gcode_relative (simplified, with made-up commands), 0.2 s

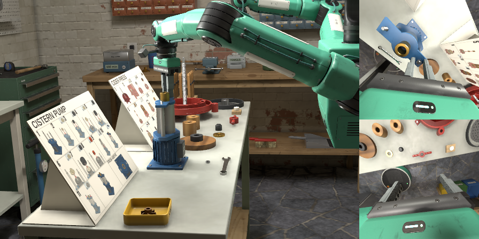R 431 -546 322, 0 0 -100, 0 -100 0, 110. L 642 -34 232, 0 0 -100, 62 -79 0, 23. Base. Camera 294 1576 521, 19 -96 -23, -98 -18 -4

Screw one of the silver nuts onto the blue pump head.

T2 G91 G1 X0.2 Y-0.4 Z0.0 A0.1 B0.0 C23.9 S23.1
